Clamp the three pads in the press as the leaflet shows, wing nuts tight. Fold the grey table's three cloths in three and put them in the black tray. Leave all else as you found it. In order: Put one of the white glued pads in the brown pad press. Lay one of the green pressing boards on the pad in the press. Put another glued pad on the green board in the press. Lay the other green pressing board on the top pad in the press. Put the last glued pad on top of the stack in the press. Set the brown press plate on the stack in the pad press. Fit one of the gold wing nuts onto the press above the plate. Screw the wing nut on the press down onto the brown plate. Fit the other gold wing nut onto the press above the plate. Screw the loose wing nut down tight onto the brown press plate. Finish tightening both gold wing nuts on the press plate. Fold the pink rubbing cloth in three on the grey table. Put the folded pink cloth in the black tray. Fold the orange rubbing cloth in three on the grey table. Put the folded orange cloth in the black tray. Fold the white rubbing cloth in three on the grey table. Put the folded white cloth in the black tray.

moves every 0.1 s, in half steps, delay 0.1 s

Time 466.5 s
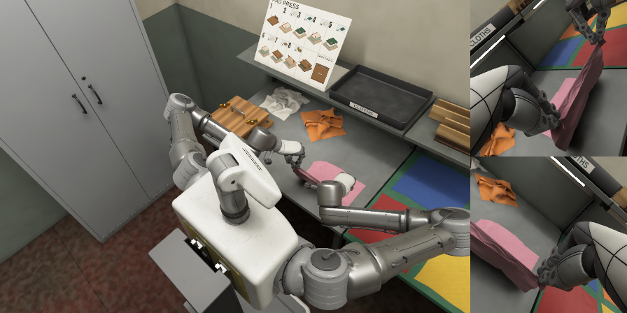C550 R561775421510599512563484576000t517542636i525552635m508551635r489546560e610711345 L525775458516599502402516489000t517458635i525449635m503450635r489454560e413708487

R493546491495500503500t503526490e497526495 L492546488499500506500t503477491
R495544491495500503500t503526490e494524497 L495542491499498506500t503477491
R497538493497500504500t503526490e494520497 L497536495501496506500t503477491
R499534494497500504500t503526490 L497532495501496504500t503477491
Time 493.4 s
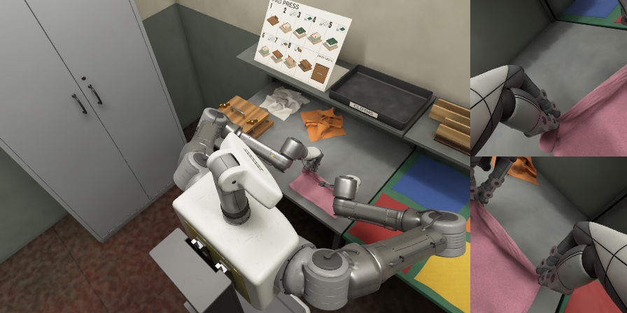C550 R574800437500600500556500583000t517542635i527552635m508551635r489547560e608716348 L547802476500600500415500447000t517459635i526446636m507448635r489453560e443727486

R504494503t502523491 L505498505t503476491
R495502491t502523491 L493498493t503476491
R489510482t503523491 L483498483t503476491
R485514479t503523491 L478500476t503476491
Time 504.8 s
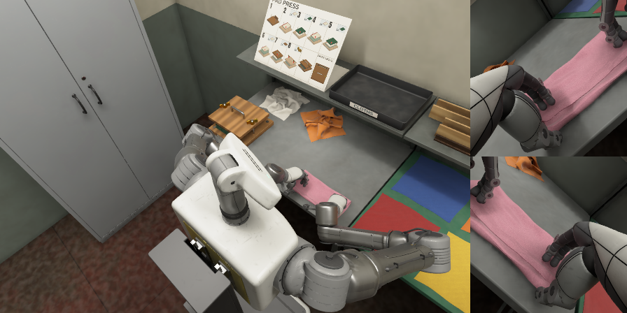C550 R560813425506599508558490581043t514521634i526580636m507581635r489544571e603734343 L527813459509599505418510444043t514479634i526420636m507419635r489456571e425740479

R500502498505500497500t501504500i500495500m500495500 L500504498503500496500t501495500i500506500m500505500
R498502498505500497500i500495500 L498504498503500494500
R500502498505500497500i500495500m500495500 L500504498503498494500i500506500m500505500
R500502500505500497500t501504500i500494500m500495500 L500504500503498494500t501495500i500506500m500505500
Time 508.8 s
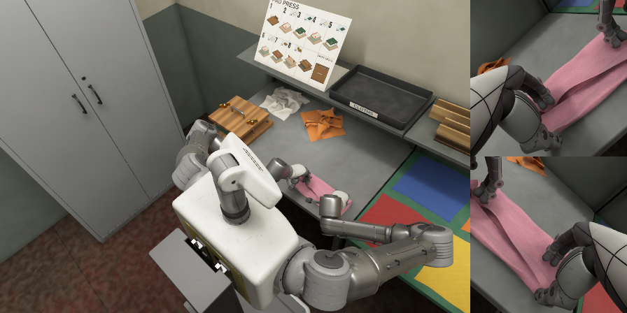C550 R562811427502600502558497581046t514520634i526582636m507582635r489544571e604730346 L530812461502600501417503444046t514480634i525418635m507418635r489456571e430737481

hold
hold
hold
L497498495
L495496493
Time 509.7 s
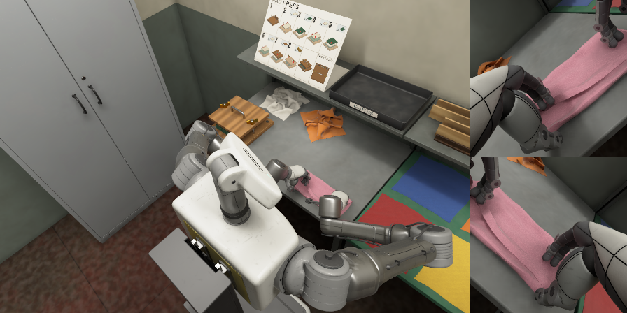C550 R561812427502600502558497581046t514520634i526582636m507582635r489544571e604730346 L528812459503600501417503444046t514480634i525418635m507418635r489456571e428738480

L486500487
L486500487
L488500488
L488500490
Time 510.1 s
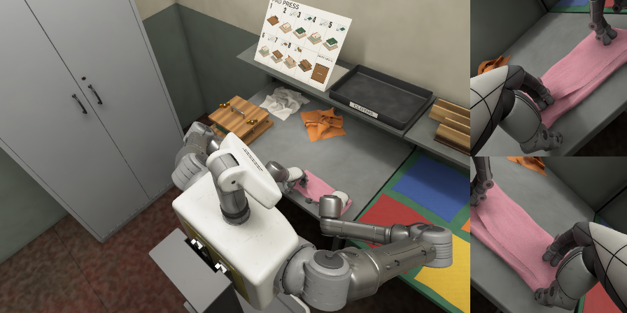C550 R561812427502600502558497581046t514520634i526582636m507582635r489544571e604730346 L525812457503600501417503444046t514480634i525418635m507418635r489456571e426738480

L489500492
L493500493
hold
L499498496
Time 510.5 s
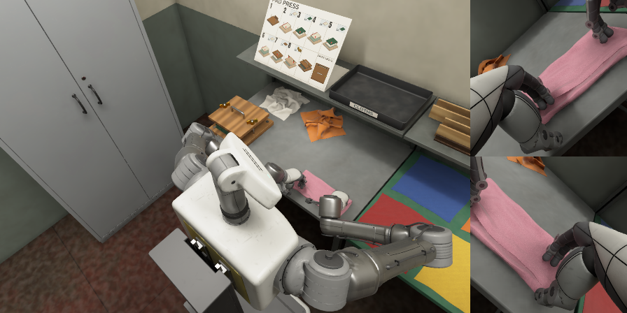C550 R561812427502600502558497581046t514520634i526582636m507582635r489544571e604730346 L524812456503600501417503444046t514480634i525418635m507418635r489456571e425739479

L498498498
hold
Rt500499500i500501500m500501500 Lt500502500i500498500m500498500
R500496498t500498500i500502500m500502500 L498490498t499504500i500496500m500496500
R499494496 L500482498e507486509
R497492495498500500500 L506476499
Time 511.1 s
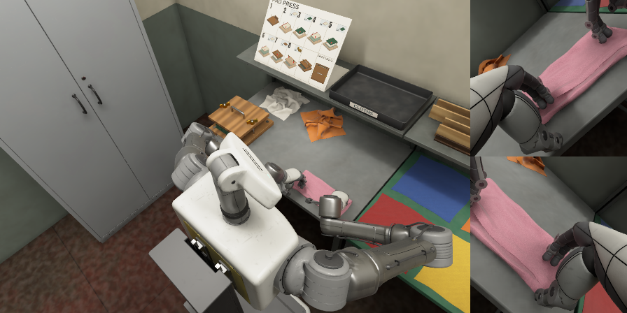C550 R561812427502600502558497581049t513518634i526583636m507583636r489544571e604730346 L524811455503600501417503444052t513483634i525415635m507415635r489456571e425738480

R497494495498500502500 L514478502500500502500
R497494495 L525484508
R497496495498500502500 L532492514497500504500
R497498495 L532500514
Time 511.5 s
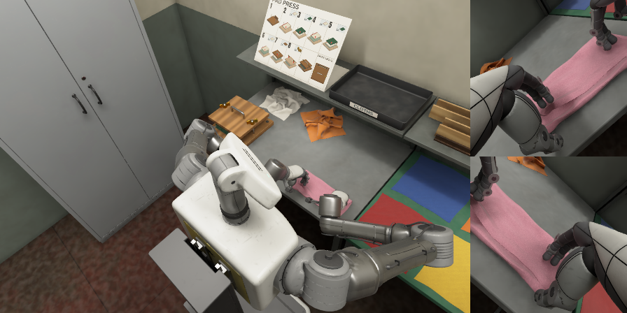C550 R561811426501600501558499581050t513518634i526584636m507583636r489544571e604729346 L528808457501600500417501444054t513484634i525414635m507414635r489456571e429736481

L527508511
R499502496 L517516507
R498504498 L508518503
R498506498 L500516500500500500500
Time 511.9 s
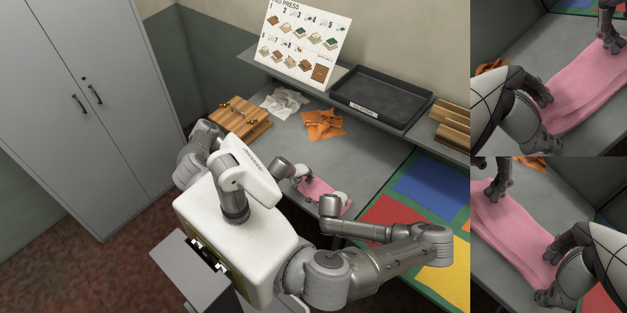C550 R561811426501600500558499581050t513518634i526584636m507583636r489544571e604730346 L532811459500600500417500444054t513484634i525414635m507414635r489456571e432737481

R498506498 L498512498
R500506498 L498508498
R500506498 L500506498
L500504498
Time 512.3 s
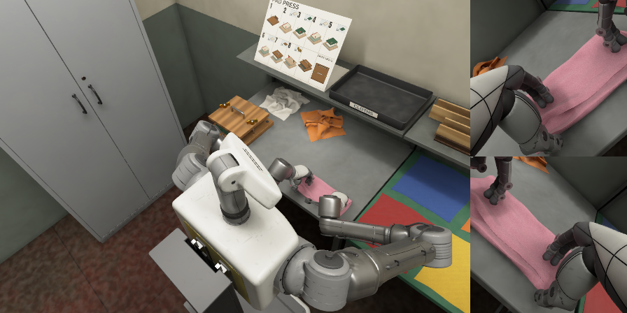C550 R560813426501600500558499581049t513518634i526584636m507583635r489544571e603731346 L532813460500600500417500444054t513484634i525414635m507414635r489456571e432738480

hold
hold
R500502498t500502500i500498500m500498500 L498502498t500497500i500501500m500501500
Rt501505500i500495500m500495500 Lt501494500i500504500m500504500
Ri500495500
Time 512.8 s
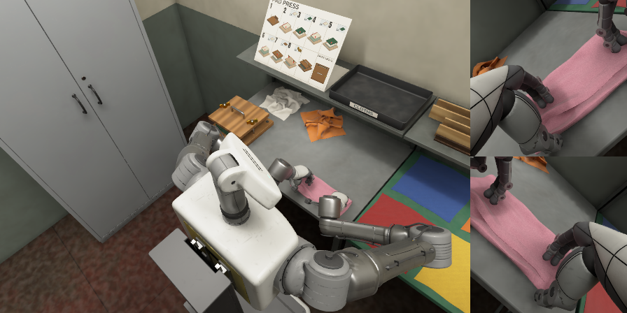C550 R561813426501600500558499581046t514520634i526582636m507582635r489544571e603731346 L532813460501600500417501444050t513482634i525415635m507415635r489456571e432739480

Rt501504500i500494500m500495500 Lt501496500i500504500m500504500
R498502498t501504500i500494500m500495500 Lt501497500i500504500m500504500
Ri500494500m500495500 Lt500497500m500504500
Rt500503500i500494499m500496500 Lt500497500i500504500m500504500
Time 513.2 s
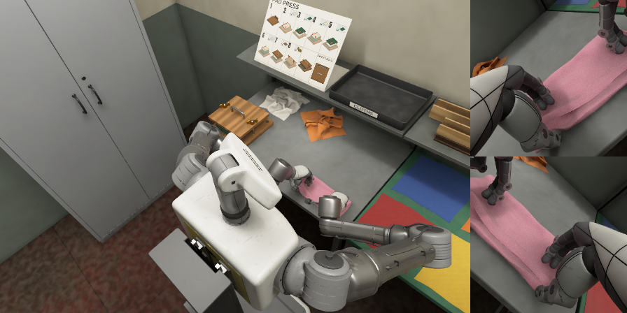C550 R560813426501600501558499581034t514525634i526575636m507575635r489544571e603731346 L532813460501600500417501444041t514477634i525420635m507420635r489456571e432739480

R501502496498500502500t500503500i500494499m500496500 L498502498t500497500i500504500m500504500
Rt501503500i500495500m500496500 Lt501497500m500504500
Rt501504500m500496500 Lt501497500i500503500m500504500
Ri499496500m500496500 Lt501497500i500503500m500504500
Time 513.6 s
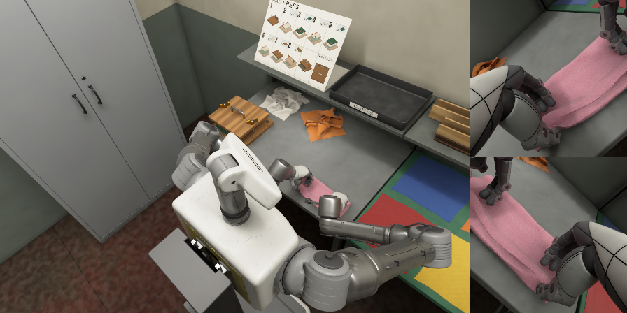C550 R561813426500600500558500581026t515528634i526570636m507570635r489544571e603731346 L532813459501600500417501444034t515474634i525424635m507425635r489456571e432739480

Rt501504501i499494500m500496501 Lt501497500
Rm500496501 Lt501497500i500503500m500504500
Rt501505500i500494500m500495500 Lt501497500i500503500
Rt501507500i500493500m500494500 Lt501497500m500504500
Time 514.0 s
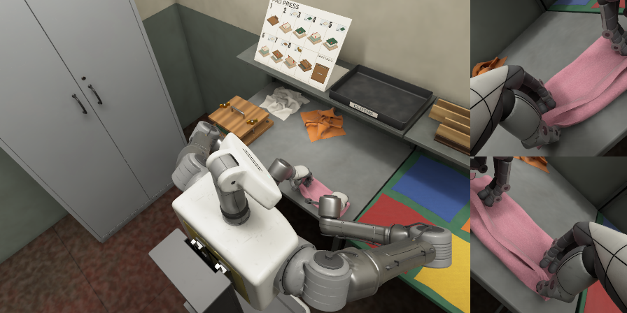C550 R560813426500600500558500581019t515531635i526566636m507566636r489544571e604731346 L532813459501600500417501444027t515471634i526427635m507428635r489456571e432739480

Ri500493500m500494500 Lt501496500i500503500m499504500
Rt501506500i499492499m500495500
Rt501507500i499490499m500494500 Lt501497500i500503500m500504500
Rt501507499i499491498m500494499 Lt500497501i500503501m500504501
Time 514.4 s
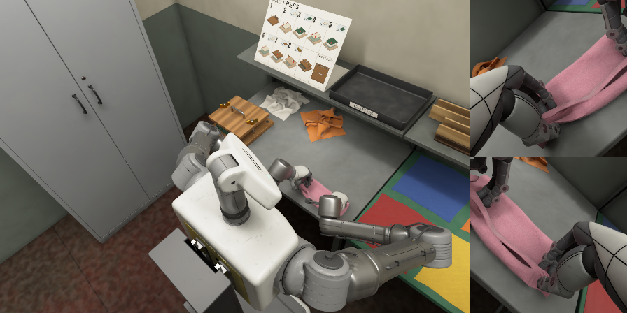C550 R560813426500600500558500581007t516537635i526560637m507560636r489544571e604730346 L532813459501600500417501444020t516467634i526430635m507432635r489456571e432739480

Rt501508499i499491498m499493499 Lt500497501
Rt501505499i499496499m499497499 Lt501496500i500504500m500505500
Rt501511497i498494498m499495497r500500499 Lt501494500i500505500m500506500
Rt502519494i497491497m499491496r500500497 Lt501493500i500505500
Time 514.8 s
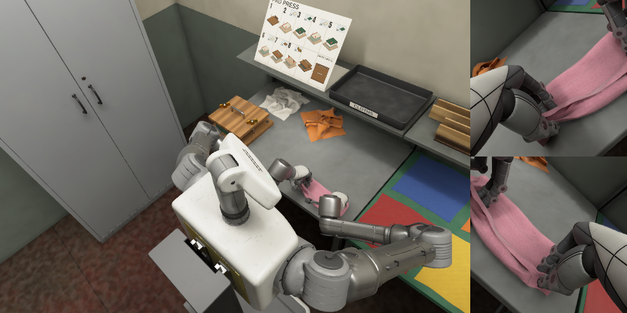C550 R560813426500600500558500581003t516538636i526556636m507558636r489544571e604730346 L532813459501600500417501444011t516463635i526435635m507437635r489456571e432739480

Rt503523492i497489496m499489495 Li500505500m500505500
Rt503522492r500500497 Lt501492499i500505500m500506500
Rt502522492r500500497 Lt502491499i500506500m500506500
Rt502522492r500500497 Lt501496499i499506500m499501499
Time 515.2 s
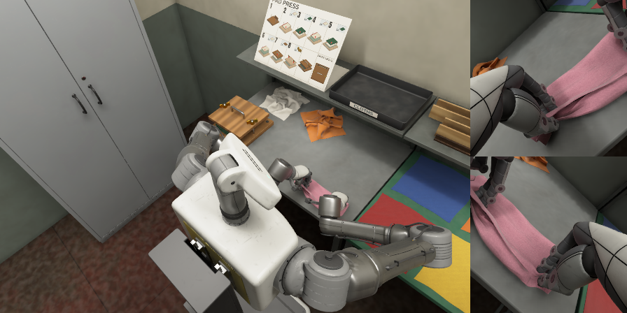C550 R560813426500600500558500581000t517540635i526554636m507557636r489544567e604730346 L532813459501600500417501444005t516461636i526440636m508440637r489456571e432739480

R500502498t502521493r500500497 L496502499i499507499e506494503
R502494498t502521493r500501497 L498496500i499508498
R504484501t502521492r500501497 L500484502t502487497i499505498m500505498
R508474503t502521492i496490496r500501497e507478505 L502472502t502481494i498507497m500508497r500500497
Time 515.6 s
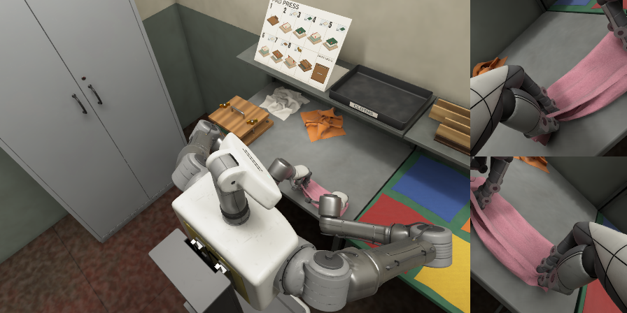C550 R561811426500600499558500581000t517541635i526554636m507556636r489545563e604729346 L532812460500600499417500444003t516461636i527444636m507440636r489456571e433737481

R507464505t502521492m499491495e511468508 L504462503t503475492i497509496m499511496
R509454508t502521493r500501498 L505456505t503476492r500500497
R512450512t502520493 L507450509t503477491r500500497
R516448515t502520493 L510448512t503477491m500510495r500500497
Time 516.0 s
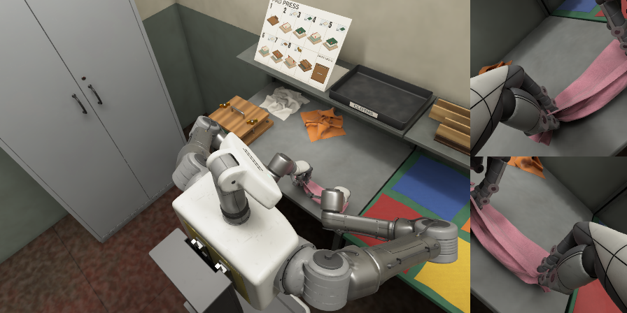C550 R563803429500600500558500581000t517542635i526556636m506555635r489546560e606723347 L534803461501600500417500444001t517459636i526442636m506441636r489456567e433732483

R516448515t502520493 L512448512t503477492r500500497
R516448515t502520493e511458508 L514448513t503477492r500499497e515460517
R516448515t502520493e511456508 L514448513t503477492r500499497
R518448515t502519493e509458506 L516448515t503477491r500499497
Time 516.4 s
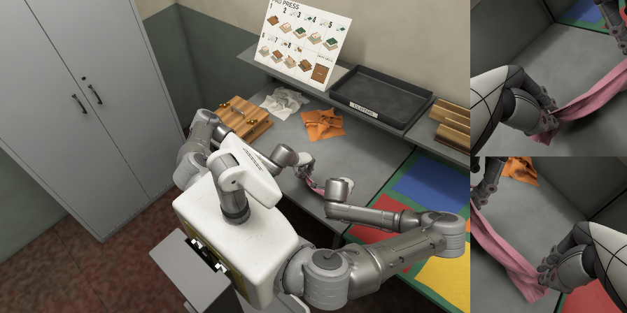C550 R566793432500600500558500581000t517542635i526556636m506555635r489546560e608715348 L536793464501600500417500444001t517459636i526442636m507441636r489455563e435725487

R518450515t502519493e507462505 L516448515t503477491
R517450517502500498500t502519493e508462503 L516448515502502498500t503477491r500499498
R517450517t502519493 L514450514t503477492
R518454515502498498500t502519493 L516452515t503477492r499498499
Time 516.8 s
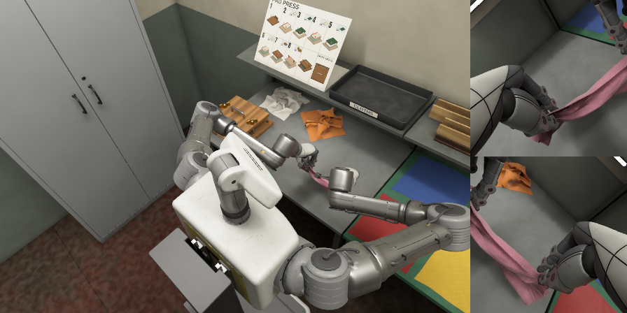C550 R570783436501600501558499581000t517542635i526556636m506555635r489546560e610707349 L540783468501600500417501444001t517459636i526442636m507441636r489454561e437718489

R518458513502498498500t502519493 L514458514502500498500t503477492
R516462513502498498500t502519493 L514462513t503476492
R512466512t502519493 L512466510502502498500t503476492
R511470510502500498500t502519493 L511470510500502498500t503477491
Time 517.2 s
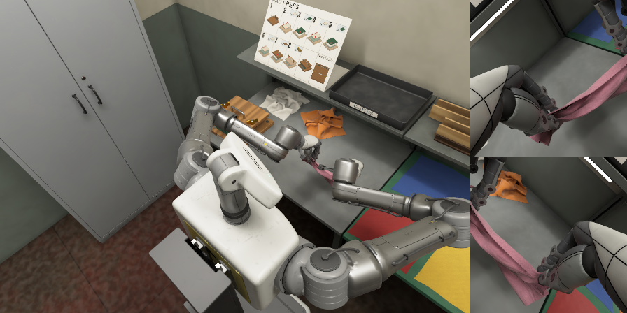C550 R573775439501600502557498582000t517542635i526556636m506555635r489546560e611702349 L543775471502600501417503445001t517459636i526442636m507441636r488453560e438713490

R509476506t502519493 L509476508t503477491
R506486501t502519493 Lt503477491
Rt502519493 Lt503477492
Rt502519493 Lt503477492
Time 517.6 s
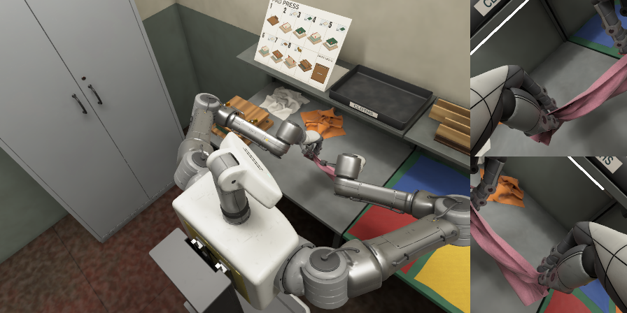C550 R575772441502600503557497582000t517542635i526556636m506555635r489546560e611700348 L544772472503600501416503445001t517459636i526442636m507441636r488453560e439711491

Rt502519493 Lt503477492
Rt502519493 Lt503477492
R500492498t502519493e499492504 L500492498502500498500t503477492
R506476499502498498500t502519493e505478495 L506474499t503477491
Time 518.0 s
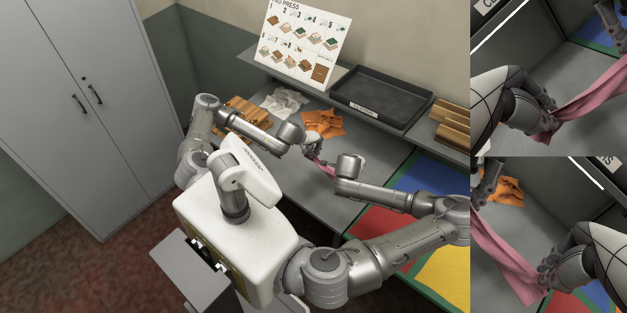C550 R575771441502600503557497582000t517542635i526556636m506555635r489546560e611699349 L544772472503600502416504445001t517459636i526442636m507441636r488453560e439711491

R514456498t502519493 L514454500503502496500t503477491
R521438497505498497500t502519493 L520438499503502496500t503477491e515464507
R525426498505500497500t502519493 L524426500503502496500t503477492e523456506
R528414501505500497500t502519493 L528416501503500494500t503477492e523452506
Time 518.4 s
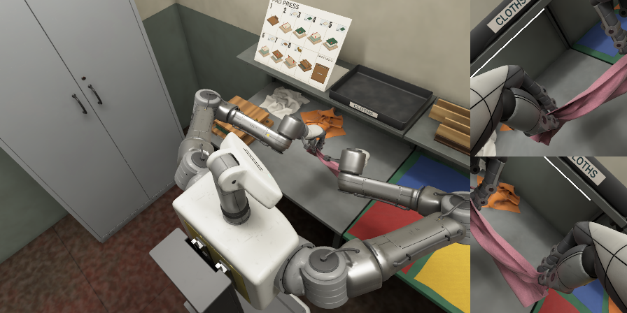C550 R579760441504600506556493582000t517542635i526556636m506555635r489546560e613691345 L548760473506600503416507446001t517459636i526442636m507441636r488453560e441705492

R532410501505498497500t502519493 L530408501503500494500t503477492
R534404502505498497500t502519493 L532404501503502494500t503477492
R534404502505498497500t502519493e502442476 L534404502505502497500t503477492
R534404504505500497500t502519493e500438478 L534404504505500497500t503477492
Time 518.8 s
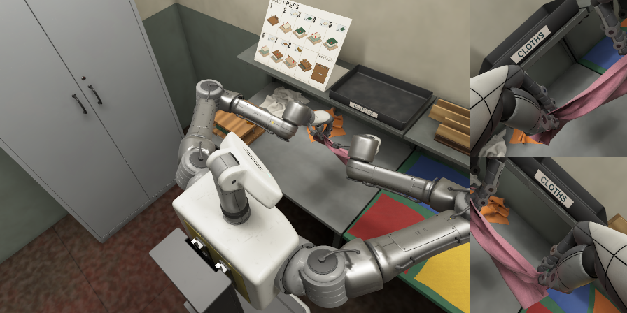C550 R586741442506599509555489583000t517542635i526556636m506555635r489546560e614679340 L555741473509599505416511447001t517459636i526442636m507441636r488453560e446694493

R536406504505500497500t502519493e498442477 L534404504503500496500t503477492
R536406504505500497500t502519493e495446479 L536406504503500496500t503477492
R536408504t502519493 L535406506503500494500t503477491
R536410504503500496500t502519493 L535410506t503477491
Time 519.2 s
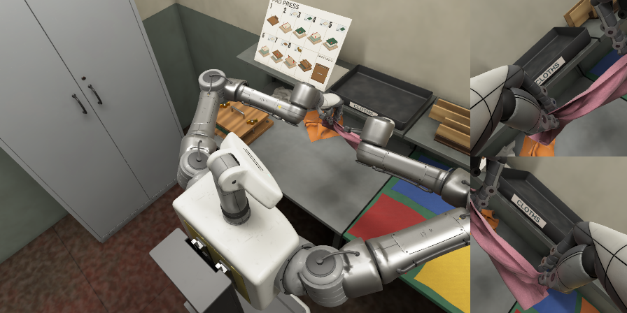C550 R593722444508599512555486582000t517542635i526556636m506555635r489546560e614667335 L563722475512599507416514447001t517459636i526442636m507440636r488453560e452684492

R535414506t502519493 L534414506503500496500t503477492
R532420505502500498500t502519493 L532422505t503477492e530456491
R530428505502500498500t502519493 L529428507503500496500t503477492
R528436505503502496500t502519493 L526436504t503477492
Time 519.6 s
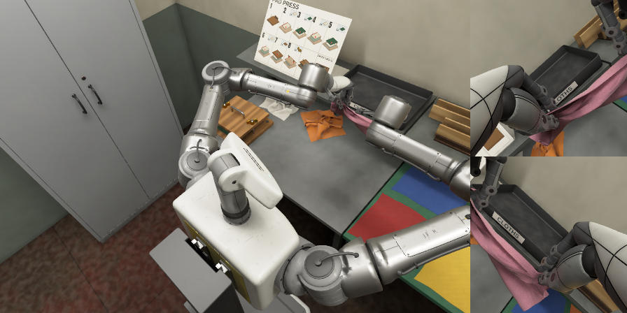C550 R601706445509599513555484582000t517542635i526556636m506555635r489546560e612659332 L570706477514599509417516447001t517459636i527442636m507440636r488453560e458675490

R524444504t502519493e492474499 L522444504t503477492
R520454503502500498500t502519493e492476499 L517454505t503477492
R514464502t502519493e496486499 L514464502t503477492
R506480499t502519493 L506480499t503477492
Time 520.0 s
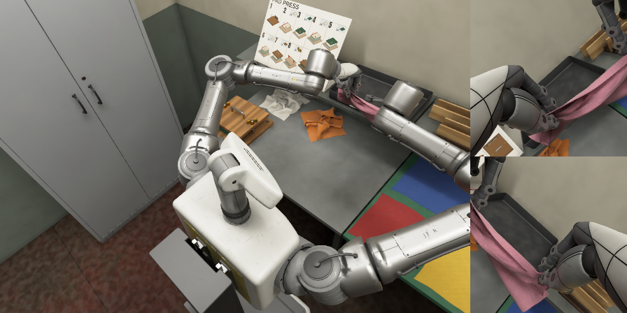C550 R605696447510598514555483582000t517542635i526556636m506555635r489546560e611654331 L575697478514599509417516447001t517459636i527442636m507440636r488453560e463670488

Rt502519493 Lt503477492
Rt502519493 Lt503477492
Rt502519493 Lt503477492
Rt502519493 Lt503477492
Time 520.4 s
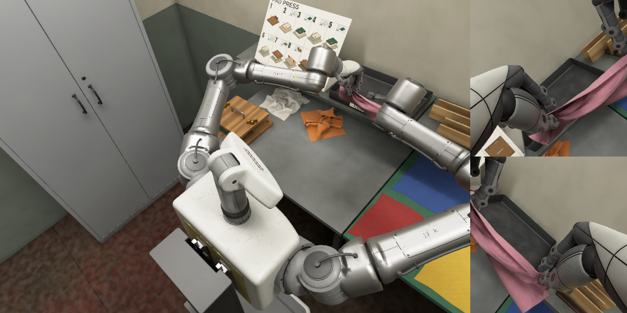C550 R606696447510598514555483582000t517542635i526556636m506555635r489546560e611654331 L575696478514599509417517447001t517459636i527442636m507440636r488453560e463670488

Rt502519493 Lt503477491
R496498497t502519493 Lt503477491
Rt502519493 L496498499t503477492
R496498499t502519493 Lt503477492
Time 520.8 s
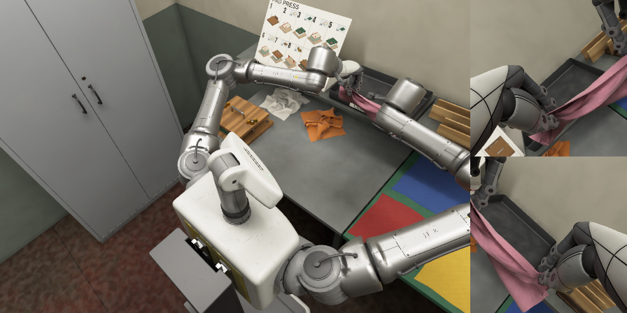C550 R605696447510598514555482582000t517542635i525556636m506555635r489546560e611654331 L575696478514599509417517447001t517459636i527442636m507440636r488453560e463670488

Rt502519493 Lt503477492
Rt502519493 Lt503477492
Rt502519493 Lt503477492
Rt502519493 Lt503477492 B505503500
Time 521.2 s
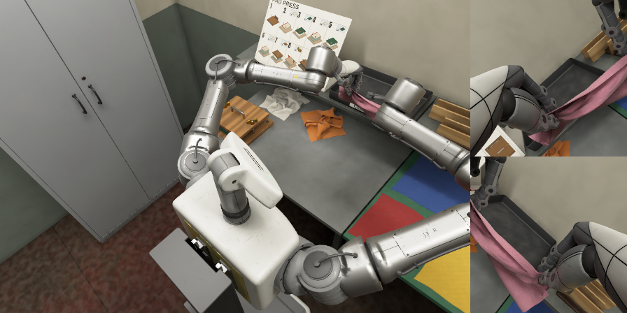C550 R605696447510598514555482582000t517542635i525556636m506555635r489546560e611654331 L575696478514599509417517447001t517459636i527442636m507440636r488453560e463670488

Rt502519493 Lt503477492 B514510499
Rt502519493 Lt503477492 B526517499
Rt502519493 Lt503477492 B534523499
Rt502519493 Lt503477492 B539527500
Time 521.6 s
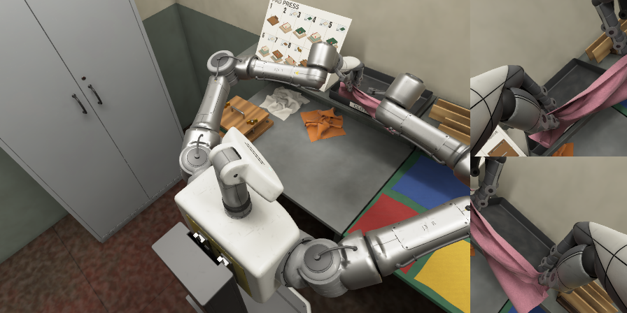C550 R608695456510598515555482582000t517542635i525556636m506555635r489546560e613654342 L577695488514599509417517448001t517459636i527442636m507440636r488453560e465670499

Rt502519493 Lt503477492 B540527499
Rt502519493 Lt503477491 B536524499
Rt502519493 Lt503477491i497511496 B527518499
Rt502519493 Lt503477492 B515511500
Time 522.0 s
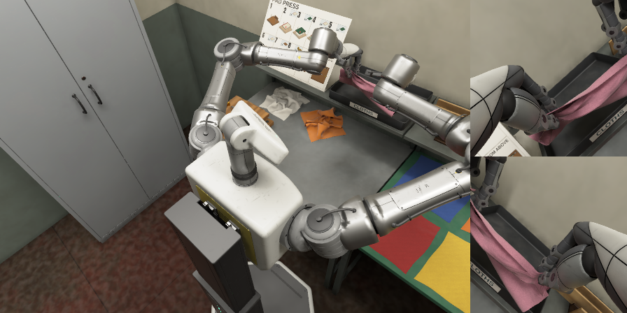C550 R612696476510599514555483582000t517542635i525556636m506555635r489546560e616654358 L581696507514599508416517448001t517459636i527442636m507440636r488453560e469670516

Rt502519493 Lt503477492
Rt502519493 Lt503477492
Rt502519493 Lt503477492
Rt502519493 Lt503477492
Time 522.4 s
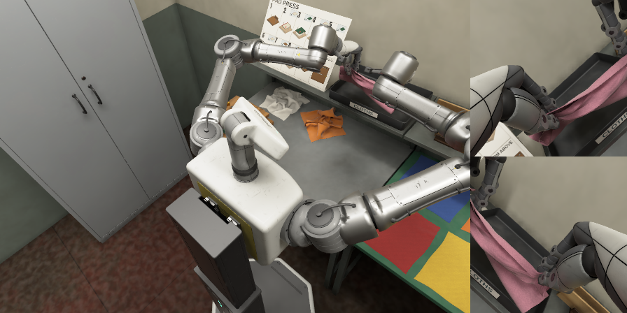C550 R611695475510598515555482582000t517542635i525556636m506555635r489546560e617654360 L581695506515598509416517448001t517459636i527442636m507440636r488453560e469669518

Rt502519493 L503504507500500500500t503477492m499511495
Rt502519493 Lt503477492
Rt502519493 Lt503477492
Rt502519493 Lt503477492
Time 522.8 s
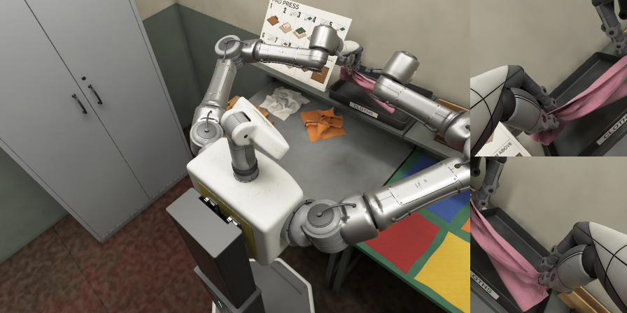C550 R612696476510598514555483582000t517542635i525556636m506555635r489546560e617654360 L582696508514599509416517448001t517459636i527442636m508440636r488453560e469670518

Rt502519493 Lt503477492
Rt502519493 Lt503477492
R500500500t502519493 L500500500t503477492
R511500510t502519493 L511500510t503477492
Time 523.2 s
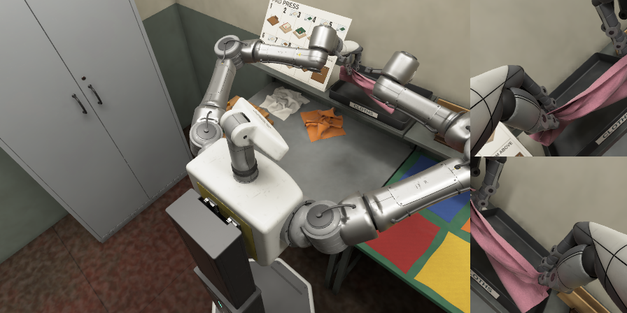C550 R612696476510598514555482582000t517542635i525556636m506555635r489546560e617654360 L581696507515599509416517448001t517459636i527442636m508440636r488453560e469670518

R525498522502500498500t502519493 L523500522500500498500t503477492
R537498533t502519493 L535500532t503477491
R544500538502500498500t502519493 L544502540503500496500t503477491
R552502543502500498500t502519493 L551502545t503477491
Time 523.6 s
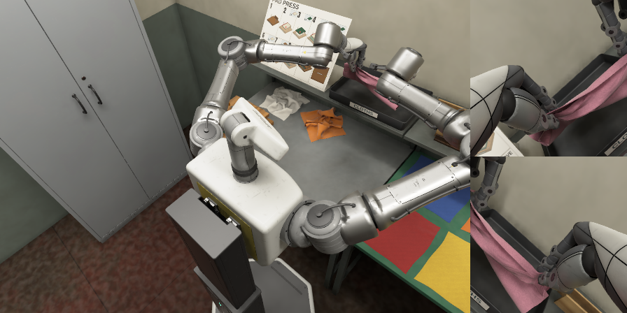C550 R619696482510598515555482582000t517542635i525556636m506555635r489546560e616656365 L589696513516598509417518448001t517459636i527442636m508440636r488453560e474671517

R555504548505500497500t502519493e495518544 L553504549503498496500t503477492
R554506550t502519493e490514545 L553504549t503477492
R551506547t502519493e490518549 L549506547t503477492
R544510542t502519493 L544510542t503476492
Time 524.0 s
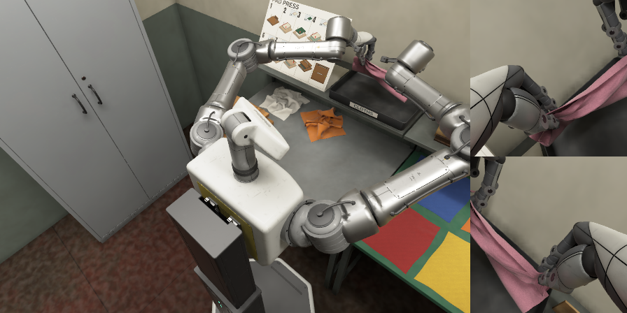C550 R630697493511598516555480581000t517542635i525556636m506555635r489546560e615659373 L600698524516598510417519447001t517459636i527442636m508440636r488453560e483673514

R538516537t502519493 L538516537t503476492
R535522532t502519493 L533524532t503477492
R530526527t502519493 L528528529t503476491i497512495m498512494
R525528522502500498500t502519493 L523528522t503476491
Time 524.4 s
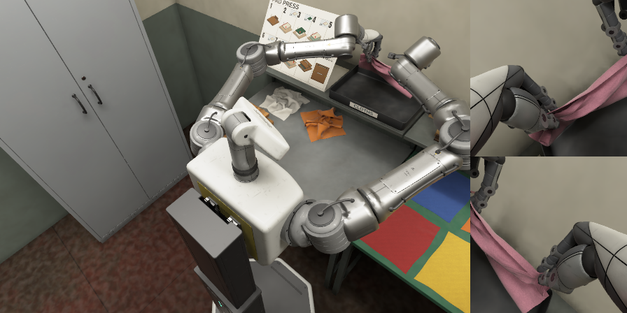C550 R637701500511598516555480581000t517542635i525556636m506555635r489546560e613662379 L607701531516598510417519447001t517458636i527442636m508440637r488453560e488675512

R519524517t502519493 L519526519t503476491
R514520513t502519493 L514522514t503476491i496512496e522512490
R509516510t502519493 L509516510t503476491
R505510505t502519493 L503508505t503476491
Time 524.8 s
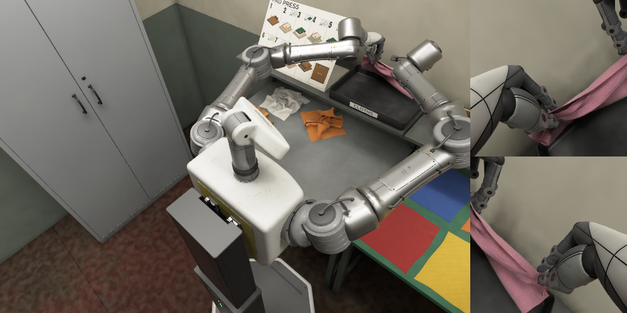C550 R642707504511598517554479581000t517542635i525556636m506555635r489546560e612667385 L611707535517598510417520447001t517458636i527442637m508440637r488453560e493678510

Rt502519493 L500502500t503476491
Rt502519493 Lt503476491
Rt502519493 Lt503476491
Rt502519493 Lt503476491
R498500498t502519493 L498502500502500498500t503476491
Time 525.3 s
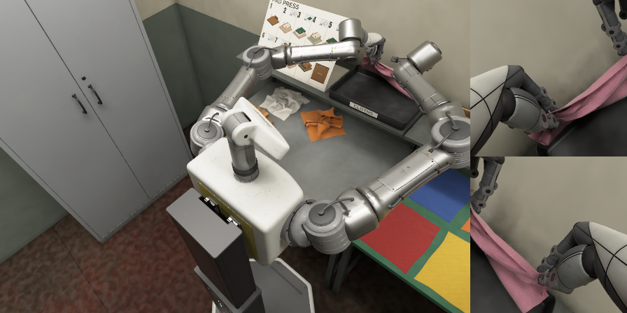C550 R642707504512598517554479581000t517542635i525556636m506555635r489546560e612668385 L612708535517598511417520447001t517459636i527442637m508440636r488453560e493679510

R504510503503500496500t502519493 L503510505503500496500t503476491
R507520507505500497500t502519493 L507520507503500494500t503476491
R505526505t502519493e498520510 L505526505t503476491
R499526496t502519493e501516506 L496526497t503476491
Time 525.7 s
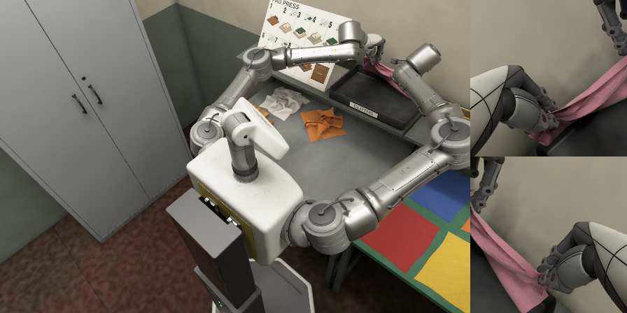C550 R643710506513597519554477581000t517542635i525556636m506555635r489546560e613670386 L613711537519597512418523448001t517459636i527442637m508440636r488453560e493682510

R485522483500500500500t502519493e505508493 L482524485500500502500t503476491
R474522473496500501500t502519493e506506487 L472522475497500504500t503476491
R470518471493500503500t502519493 L470518471495502505500t503476491
R470518473493500505500t502519493 L470516471495500507500t503476491
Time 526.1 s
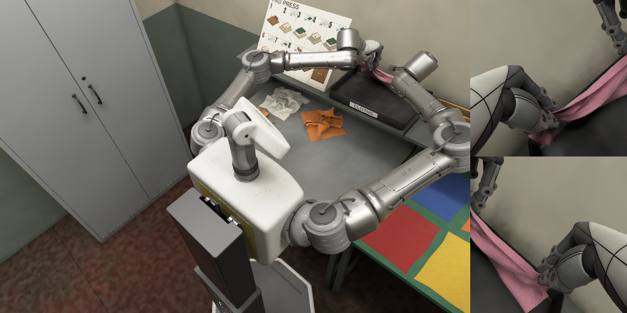C550 R641716502513598518554478581000t517542635i525556636m506555635r489546560e614671382 L610716534518598511418521448001t517459636i527442637m508440636r488453560e490684513

R472518473493500507500t502519493 L472518473494500509500t503476491
R474520473491500507500t502519493 L474518473494500509500t503476491
R472518473491500505500t502519493 L472516473494500509500t503476491
R470518473491500505500t502519493 L472516473494500509500t503476491
